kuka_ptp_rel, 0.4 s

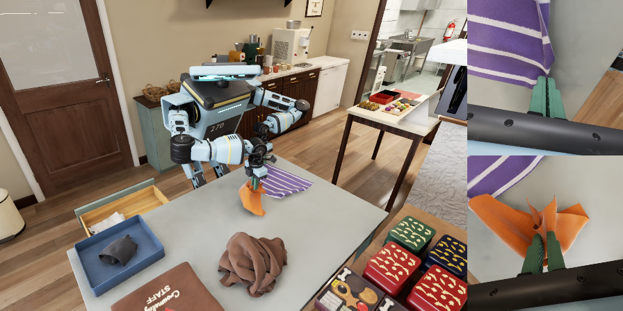R joints 113 37 -95 101 89 -84 -13, 500 -166 910, -1 1 -100, 97 -22 -1, 8. L joints 100 38 -106 140 54 -86 19, 308 138 824, 16 1 -99, -98 -6 -16, 2. Torso joints 424. Base. Camera 1114 -904 1649, -61 60 -51, 70 72 0

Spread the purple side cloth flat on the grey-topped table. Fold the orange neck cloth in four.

R: PTP_REL {A1 1.13, A2 1.65, A3 -1.34, A4 2.24, A5 0.42, A6 0.87, A7 2.55}
R: GRIP(5.4)
L: PTP_REL {A1 0.13, A2 -0.09, A3 0.11, A4 0.14, A5 0.11, A6 -0.19, A7 0.15}
L: GRIP(1.6)
